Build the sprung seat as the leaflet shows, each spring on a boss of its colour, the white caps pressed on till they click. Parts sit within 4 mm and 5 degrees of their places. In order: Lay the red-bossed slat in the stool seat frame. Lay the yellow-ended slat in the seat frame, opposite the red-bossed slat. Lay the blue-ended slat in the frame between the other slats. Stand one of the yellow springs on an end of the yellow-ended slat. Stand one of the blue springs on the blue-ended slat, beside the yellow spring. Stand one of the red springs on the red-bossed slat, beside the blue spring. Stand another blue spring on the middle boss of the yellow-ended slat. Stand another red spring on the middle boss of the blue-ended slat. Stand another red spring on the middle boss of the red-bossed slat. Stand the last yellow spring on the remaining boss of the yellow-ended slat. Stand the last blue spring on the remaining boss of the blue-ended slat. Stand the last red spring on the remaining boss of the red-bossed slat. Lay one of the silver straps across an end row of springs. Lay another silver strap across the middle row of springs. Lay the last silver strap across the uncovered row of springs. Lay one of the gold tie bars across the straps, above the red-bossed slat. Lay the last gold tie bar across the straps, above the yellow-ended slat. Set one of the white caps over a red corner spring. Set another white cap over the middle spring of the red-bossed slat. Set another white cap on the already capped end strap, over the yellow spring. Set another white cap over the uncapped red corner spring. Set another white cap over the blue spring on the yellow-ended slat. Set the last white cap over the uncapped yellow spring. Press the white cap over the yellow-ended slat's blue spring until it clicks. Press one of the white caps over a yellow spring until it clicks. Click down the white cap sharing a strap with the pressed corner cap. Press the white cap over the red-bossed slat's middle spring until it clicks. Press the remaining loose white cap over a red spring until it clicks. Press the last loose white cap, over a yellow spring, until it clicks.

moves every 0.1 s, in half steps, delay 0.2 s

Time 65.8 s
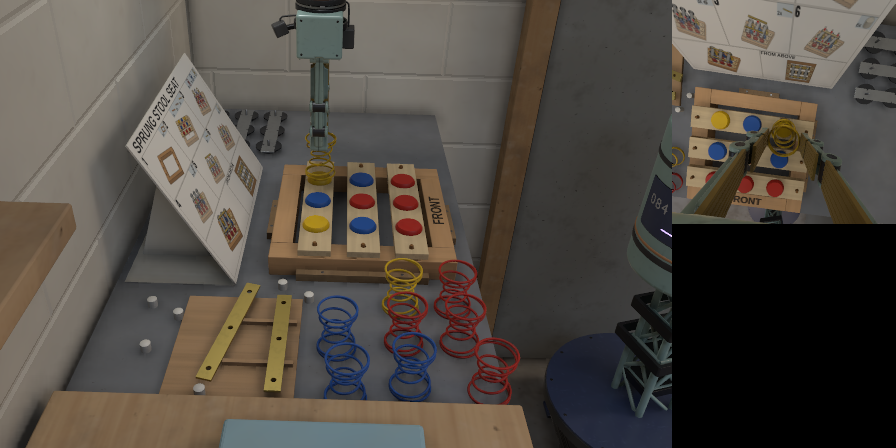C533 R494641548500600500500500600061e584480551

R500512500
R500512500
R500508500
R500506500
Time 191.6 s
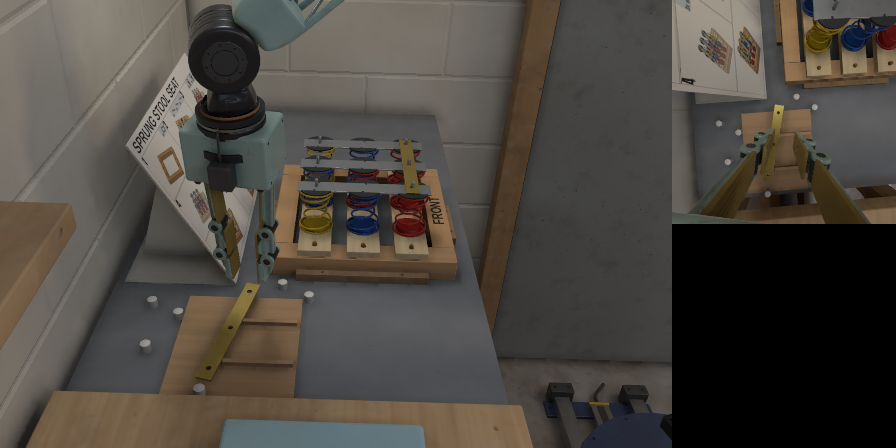C533 R468653449503600507598498478038e563508458

R491550493
R497534499
R500520500
R501510502
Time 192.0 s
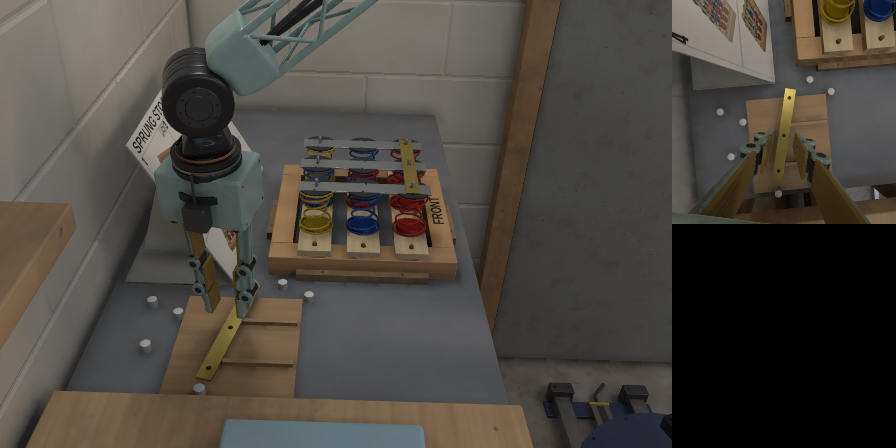C533 R463664445502600507597499478038e559515456

hold
hold
hold
R500500500500502500500
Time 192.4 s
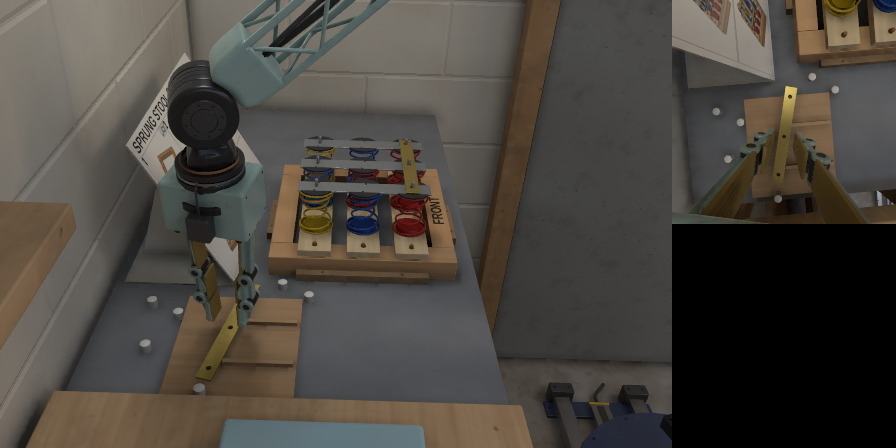C533 R463665445501600506597500478038e559515456

hold
hold
R500514500
R500526500500502500500
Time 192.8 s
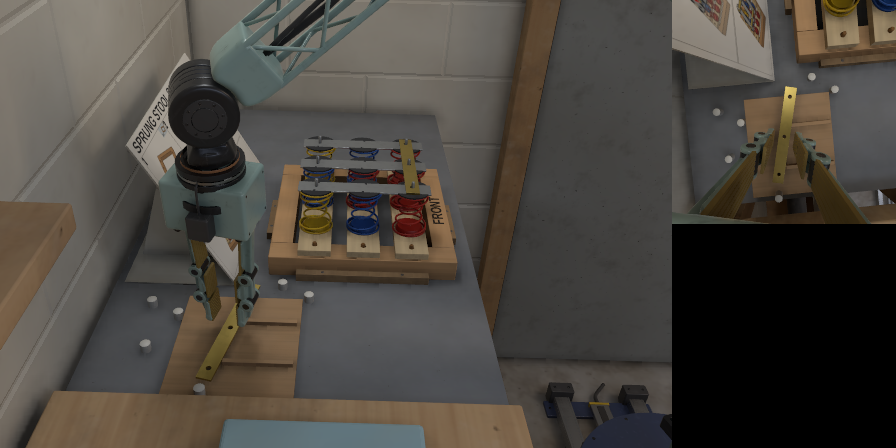C533 R463665445501600506597500477038e559515456

R500532500
R500524500
R500514500
R500508500
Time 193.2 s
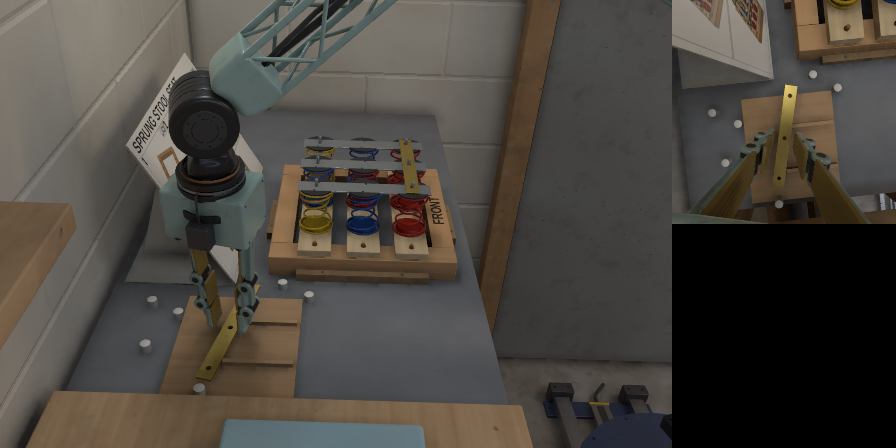C533 R463671445502600506597500476038e557518456

hold
R500502500500500500462
hold
hold
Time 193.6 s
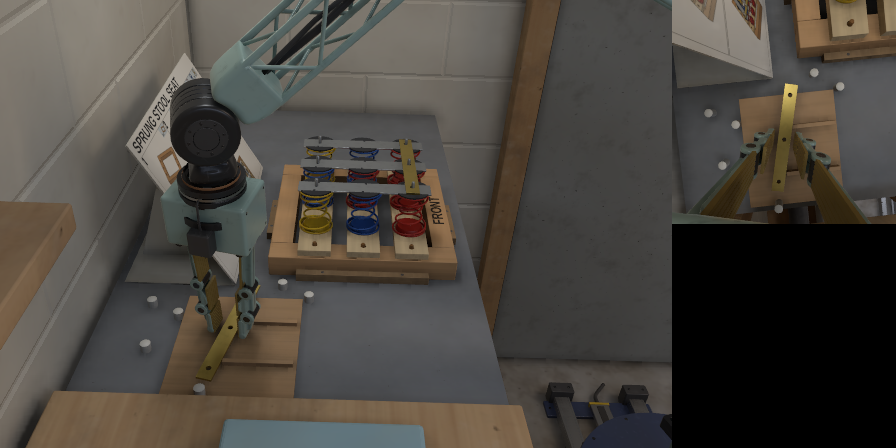C533 R463672445501600506597500476038e557519456

hold
hold
hold
hold
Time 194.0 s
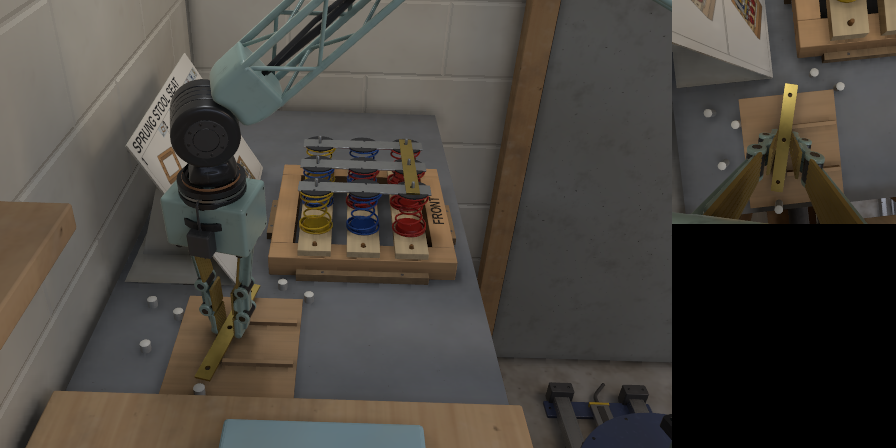C533 R463672445502600506597500476024e557519456

hold
R500484500
R500466500
R501442504
R504428511
R512412527
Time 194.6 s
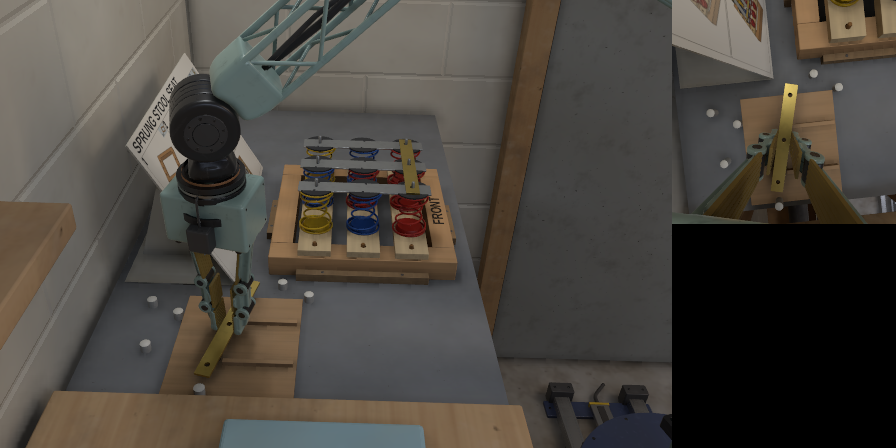C533 R464667445501600506597500476024e559515456

R519406544499498498500
R523416566499494498500
R529434583497492497500
R533452594497492497500
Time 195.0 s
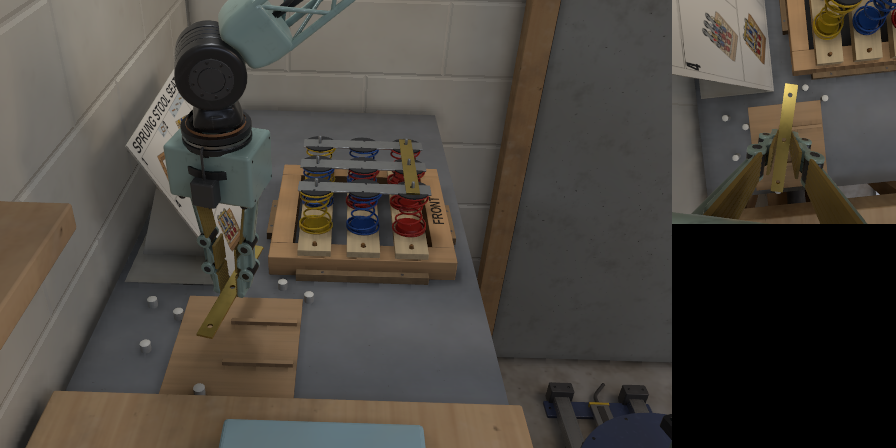C533 R466650451500600506597501477024e566502462

R538464601499492498500
R539472603499492498500
R540474605499490498500
R539474605499490498500
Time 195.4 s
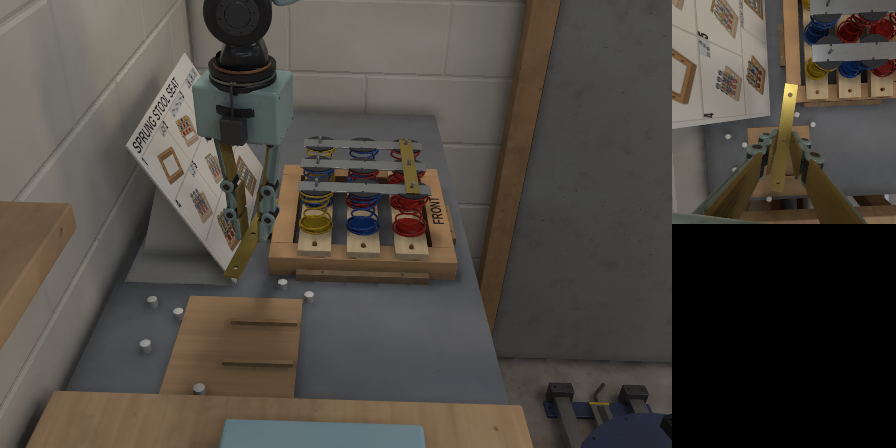C533 R473640471500600504599501483024e573491475

R537474604499492498500
R537474604499492498500
R539474603499492498500
R539474603499492498500
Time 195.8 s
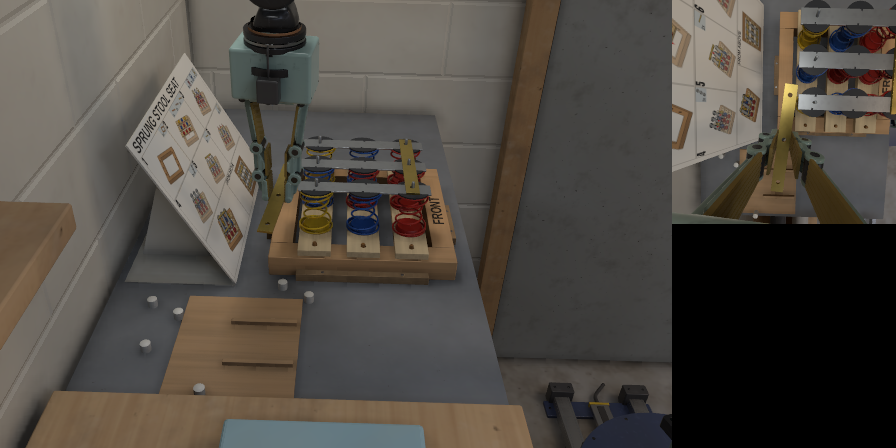C533 R481635493500600502599501490024e580483488

R538474601501492497500
R536476595501492497500
R532482584501492497500
R525500565501494497500
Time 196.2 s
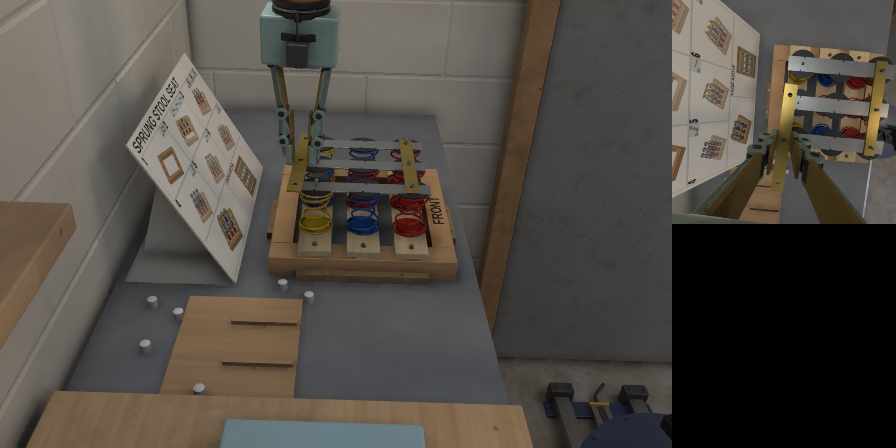C533 R489630514500600500600500496024e587478500

R515518546502496499500
R507532523502498499500
R503530507
R500524500
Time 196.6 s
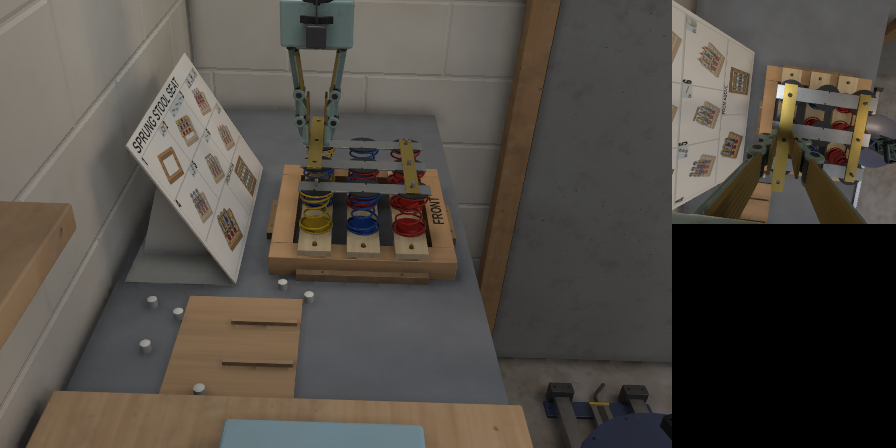C533 R494631527500600500600500500024e587478506

R501516497
R502508499
R500506500
hold
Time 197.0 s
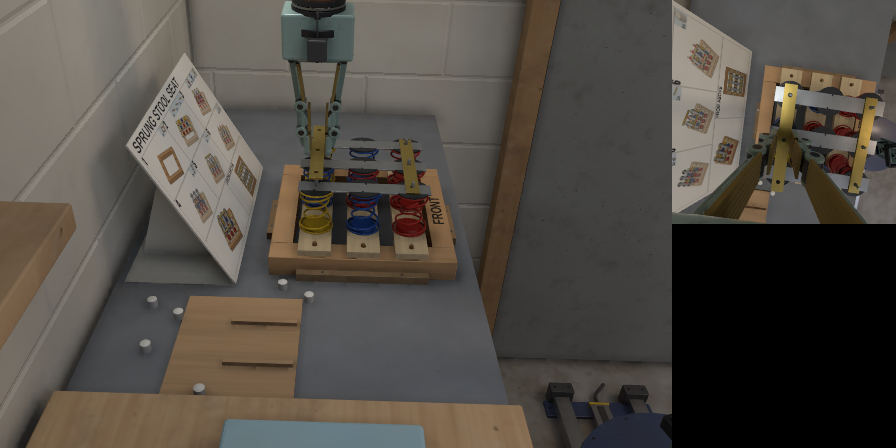C533 R494636527500600500600500500024e586480506

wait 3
R500500500
R501502502
R501506502
R500510500
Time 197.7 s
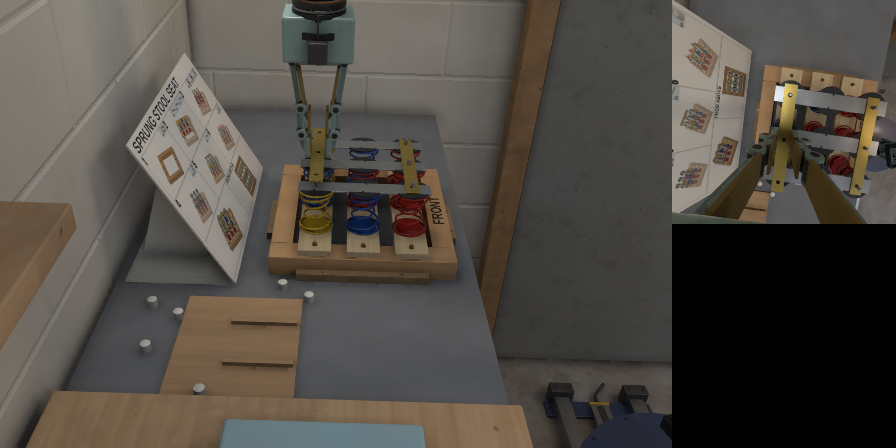C533 R494636527500600500600500500024e586480506

R500512500
R500512500
R500510500
R500510500
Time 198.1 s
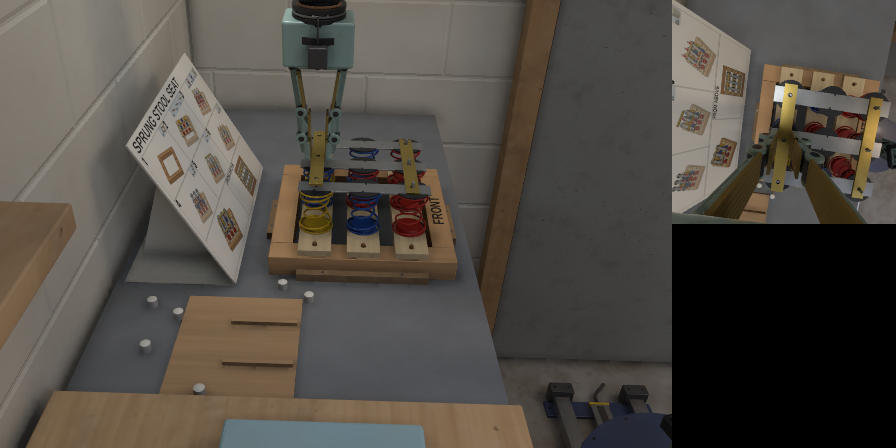C533 R494639527500600500600500500024e584481506

R500508500
R500506500
hold
hold
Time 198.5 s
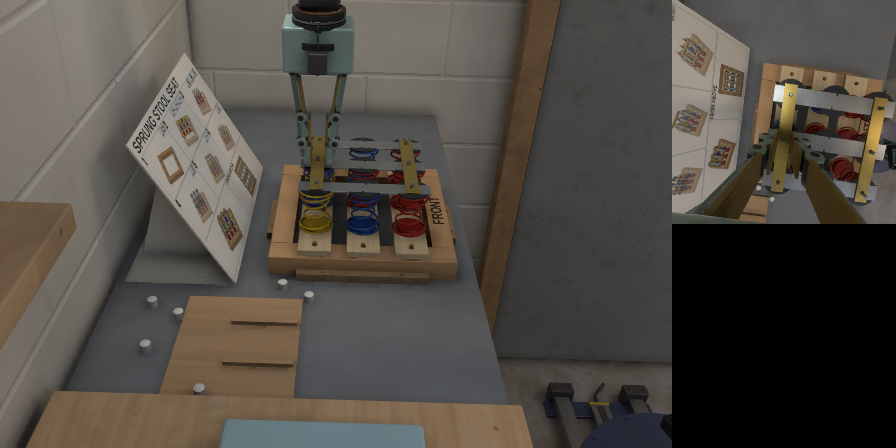C533 R494641527500600500600500500024e584482507

hold
R500500500500500500514
hold
hold
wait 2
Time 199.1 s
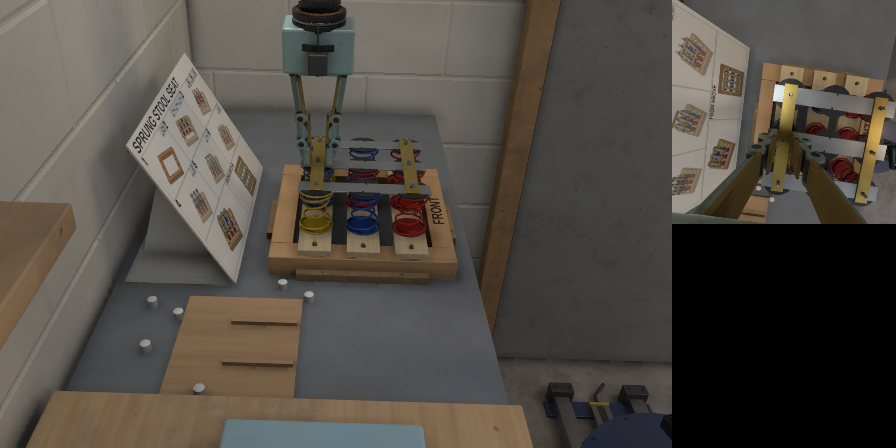C533 R494641527500600500600500500037e584482507

hold
R500486500
R499470496
R495454481500502500500
R491452459500506500492
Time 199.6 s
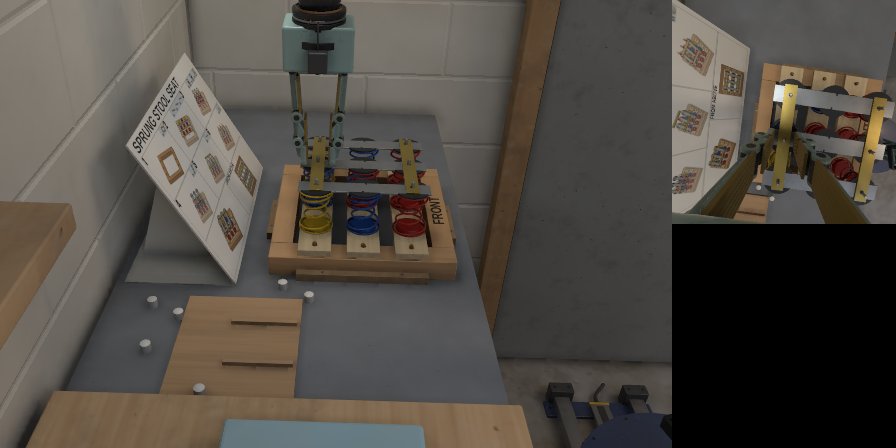C533 R494638527500600500600500500038e585481506

R483466432500510500500
R479482412500512500500
R475508400499514498500
R473520395499516498500
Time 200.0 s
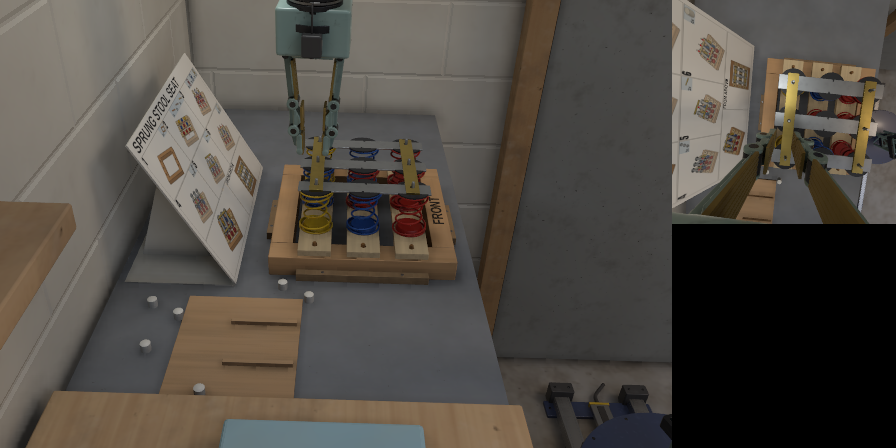C533 R491631514500600500600500494030e587478499

R472532393500516500500
R475540394498516501500
R478554401498516501500
R478566414497516503500
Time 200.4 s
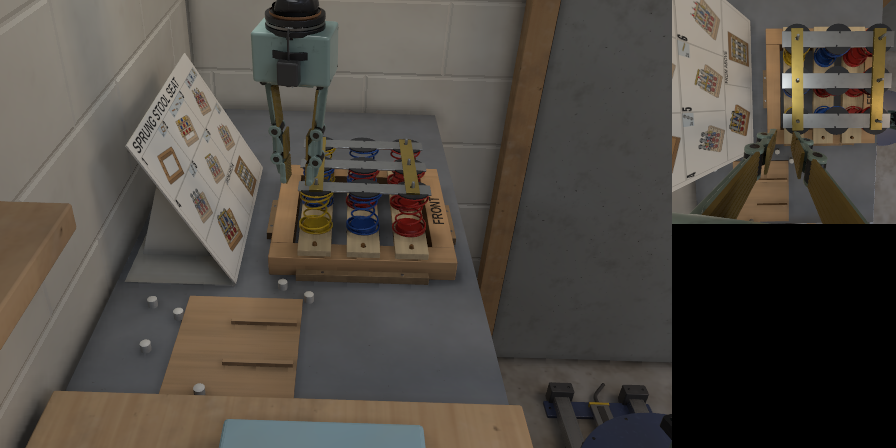C533 R486636492501600501598499482030e580483487

R482580430497510503500
R487590449497506503500
R491588471
R497574486
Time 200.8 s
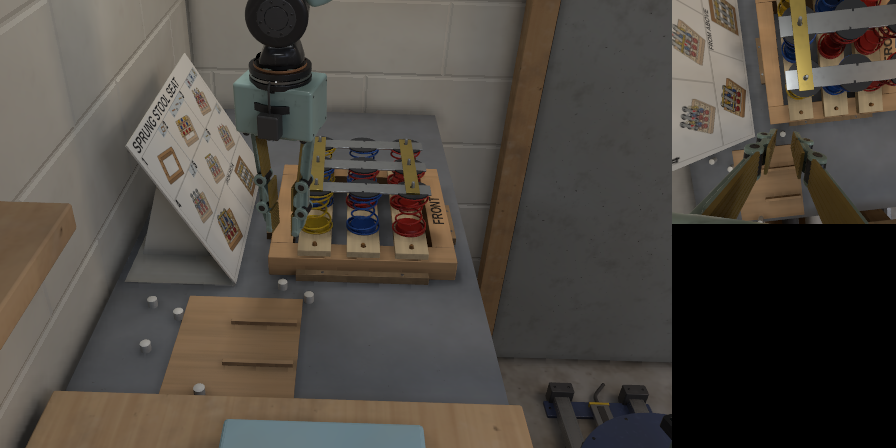C533 R482655476501600501597500474030e572492478

R499552498
R500536500
R501520502
R501510502
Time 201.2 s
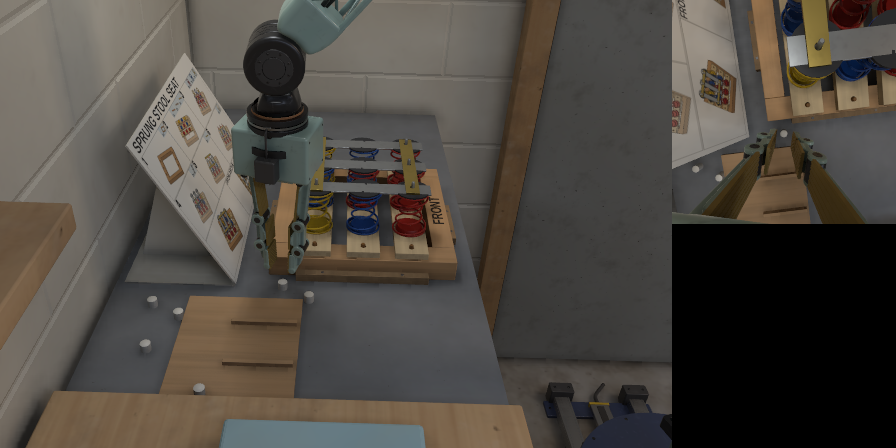C533 R481664475500600500597500474030e567499477

hold
hold
hold
R500514500
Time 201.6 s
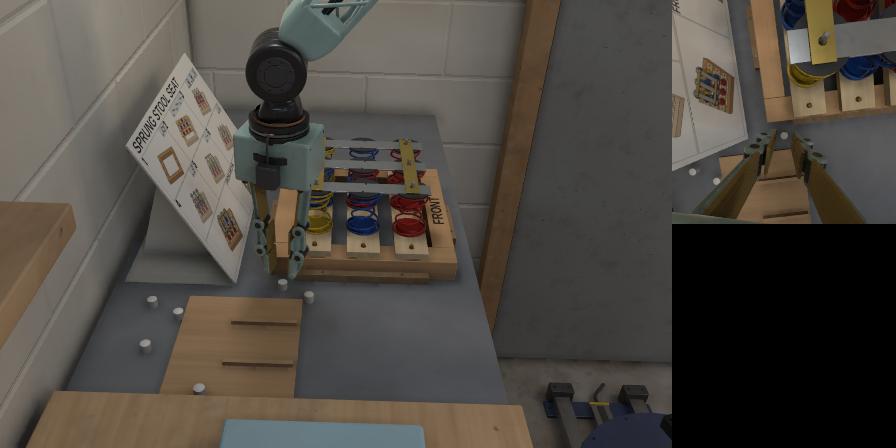C533 R481666476500600500597500474030e567499478

R500528500
R498538501
R500536500
R500524500
R500512500500500500500
